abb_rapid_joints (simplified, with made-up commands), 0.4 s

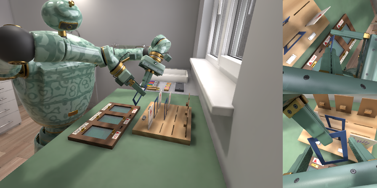R joints 127 13 -100 110 79 -60 81, 540 113 155, 48 54 -70, 75 -66 0, 85. L joints 112 48 -78 101 144 -91 44, 549 128 175, -4 -58 -82, -58 -65 49, 0. Torso joints 144. Base. Camera 926 -443 377, -53 78 -34, 82 57 2
T_ROB_R: MoveAbsJ [127.1,13.0,-100.1,110.5,79.3,-60.0,80.7], v10, fine, tool0;
T_ROB_R: g_MoveTo 84.8;
T_ROB_L: MoveAbsJ [112.0,48.1,-78.2,100.6,144.1,-90.7,43.6], v10, fine, tool0;
T_ROB_L: g_MoveTo 0.4;
Set_torso [143.9];
Set_base [0.0,0.0,0.0];

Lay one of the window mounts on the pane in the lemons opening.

T_ROB_R: MoveAbsJ [127.0,13.1,-100.1,110.6,79.0,-59.9,80.8], v10, fine, tool0;
T_ROB_R: g_MoveTo 72.8;
T_ROB_L: MoveAbsJ [111.7,48.2,-78.0,100.6,144.3,-90.4,43.4], v10, fine, tool0;
T_ROB_L: g_MoveTo 16.4;
Set_base [0.1,0.2,0.0];
